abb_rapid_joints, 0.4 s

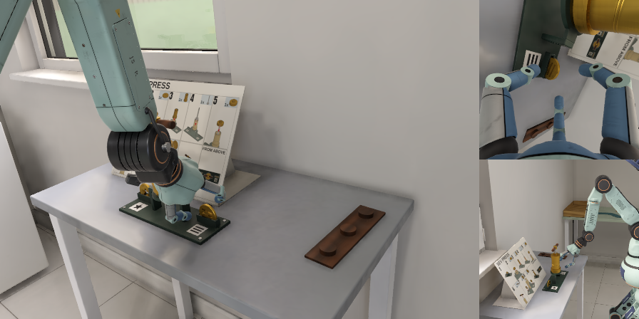R joints -2 25 138 -12 -35 28, 467 47 87, 67 14 -73, 73 -29 62, 68, tips 0 -41 147, 37 21 147, -37 21 147. Torso joints 269. Base. Camera -107 -400 470, 79 47 -39, 48 -88 -8
MoveAbsJ [-2.0,25.1,138.3,-11.6,-35.1,27.8], vmax, fine, tool0;
g_MoveTo 68.0;
Set_thumb [0.0,-41.3,146.9];
Set_index [36.7,21.3,146.6];
Set_middle [-36.6,21.0,146.8];
Set_torso [269.5];
Set_base [0.0,0.0,0.0];

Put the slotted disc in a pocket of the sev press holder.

MoveAbsJ [1.4,11.2,141.6,-22.1,-25.3,36.2], vmax, fine, tool0;
g_MoveTo 70.1;
Set_thumb [0.0,-42.3,146.9];
Set_index [37.3,21.8,146.7];
Set_middle [-37.1,21.4,146.8];
Set_base [0.2,0.1,0.0];
